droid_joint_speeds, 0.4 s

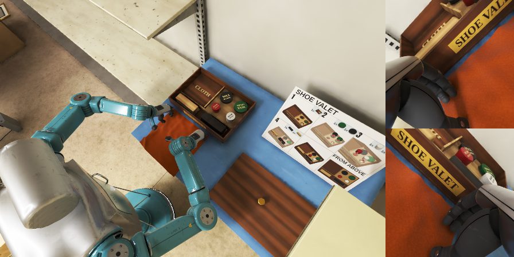R joints 68 23 -68 97 25 -83 64, 588 -82 15, 0 0 -100, 100 -1 0, 36, tips 15 21 124, 21 72 125, 4 72 125. L joints 76 36 -78 102 34 -74 68, 587 144 15, 0 0 -100, -100 1 0, 35, tips 15 -21 124, 21 -71 125, 4 -72 125. Torso joints 198. Base. Camera 379 -382 987, 23 35 -91, 67 -74 -11

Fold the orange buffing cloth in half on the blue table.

[0.06, 0.02, 0.04, 0.09, 0.07, -0.11, 0.00, 0.63, 0.001, 0.002, 0.000, 0.000, 0.000, 0.000, 0.000, 0.002, 0.001, 0.06, 0.01, 0.05, 0.06, 0.07, -0.09, -0.03, 0.62, 0.000, 0.000, 0.000, 0.000, 0.000, 0.001, 0.000, 0.000, 0.000, 0.000, 0.000, 0.000, 0.000]
